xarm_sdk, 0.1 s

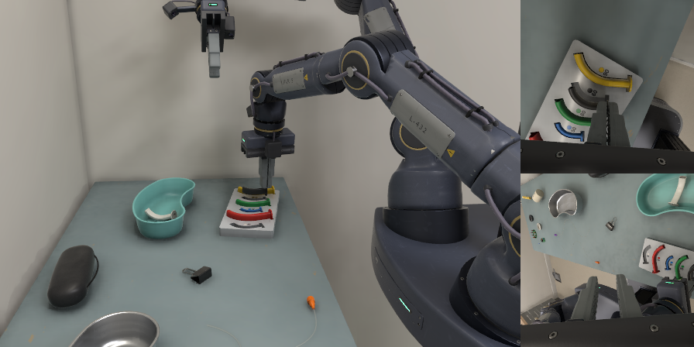R 465 -302 325, -2 65 -76, 3 -76 -65, 22. L 352 -351 60, 2 -9 -100, -97 -23 0, 1. Camera 478 670 453, -10 -93 -34, -99 11 1
right.set_servo_cartesian([465.2, -302.2, 325.0, -139.5, -0.3, 1.9])
right.set_gripper_position(168)
left.set_servo_cartesian([352.1, -351.1, 59.8, 179.9, -5.2, -76.8])
left.set_gripper_position(11)

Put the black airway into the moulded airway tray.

right.set_servo_cartesian([465.4, -301.9, 324.9, -139.6, -0.3, 1.9])
left.set_servo_cartesian([351.7, -352.3, 56.9, 179.9, -5.2, -76.8])
left.set_gripper_position(24)
